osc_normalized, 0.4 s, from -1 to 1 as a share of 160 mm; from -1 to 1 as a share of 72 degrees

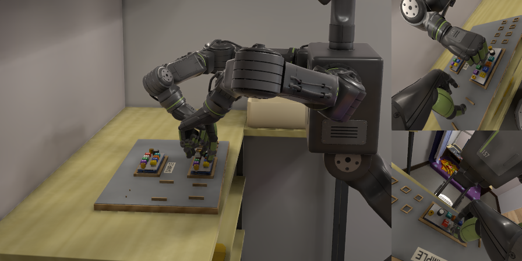R 391 -4 69, 0 0 -100, -100 -2 0, 2, tips 15 34 125, 16 59 125, 7 44 65, -10 42 58, -22 41 52. L 370 133 100, 0 0 -100, -88 47 0, 30, tips 15 -16 124, 15 -78 125, 6 -44 74, -10 -40 66, -22 -39 59. Base. Camera 174 1693 581, 13 -96 -26, -99 -13 0

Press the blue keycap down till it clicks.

[-0.005, -0.002, -0.014, 0.018, 0.002, -0.022, 1.00, 0.000, 0.000, 0.000, 0.000, 0.000, 0.000, 0.000, 0.000, 0.000, 0.000, 0.000, 0.000, 0.000, 0.000, 0.000, 0.000, 0.000, 0.000, 0.000, 0.000, 0.000, 0.38, 0.000, 0.000, 0.000, 0.000, 0.000, 0.000, 0.000, 0.000, 0.000, 0.000, 0.000, 0.000, 0.000, 0.000, 0.000, 0.000, 0.000, 0.000]
